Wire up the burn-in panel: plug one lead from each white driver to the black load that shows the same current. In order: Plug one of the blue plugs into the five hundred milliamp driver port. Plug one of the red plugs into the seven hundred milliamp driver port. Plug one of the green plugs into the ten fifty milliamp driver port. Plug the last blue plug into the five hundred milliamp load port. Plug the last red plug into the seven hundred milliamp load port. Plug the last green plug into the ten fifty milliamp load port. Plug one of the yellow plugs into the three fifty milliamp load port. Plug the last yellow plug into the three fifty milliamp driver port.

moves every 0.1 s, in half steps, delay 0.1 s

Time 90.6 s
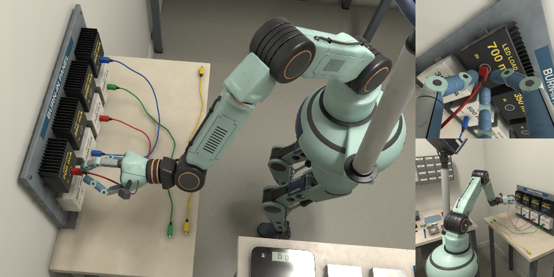C560 R438735367401514505498451587022t500481646i516509646m483510647e545660402

R545482501500478491500
R554490501500468487500
R560502502501464485500
R560514502503466486500
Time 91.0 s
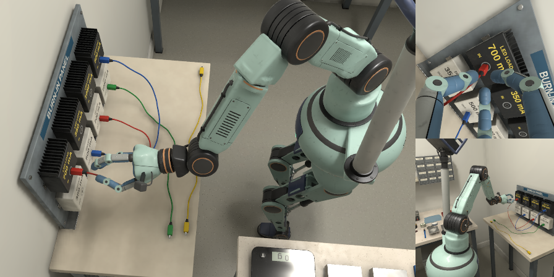C560 R448732366403521487478451584022t500481646i516509646m483509647e551649410

R556522500503466486500
R554526501503464486500
R553532503505464487500
R551536502508464486500
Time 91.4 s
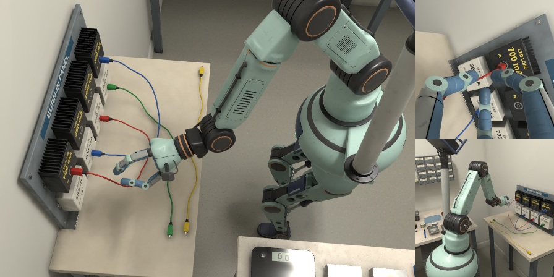C560 R460737366412531464452452574022t500481646i516509646m484509647e554644417

R547540500508464486500
R542542502507464488500
R540544501508464489500
R540546501509464487500
